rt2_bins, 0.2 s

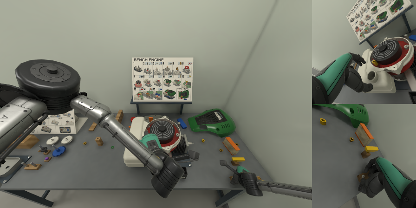R 319 -438 15, 0 0 -100, 67 -74 -1, 9, tips 17 30 106, 18 64 108, 7 43 74, -10 40 66, -21 40 59. L 349 23 274, 31 16 -94, -88 -32 -34, 69, tips 15 -5 124, 24 -89 126, 6 -89 125, -10 -40 66, -21 -39 60. Base. Head 0 35. Camera 95 0 701, 80 0 -59, 0 -100 0

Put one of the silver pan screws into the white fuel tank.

0 128 128 125 128 128 128 232 128 128 128 128 128 128 128 128 128 128 128 128 128 128 128 128 128 128 128 128 128 71 128 128 128 128 128 128 128 128 128 128 128 128 128 128 128 128 128 128 128 128
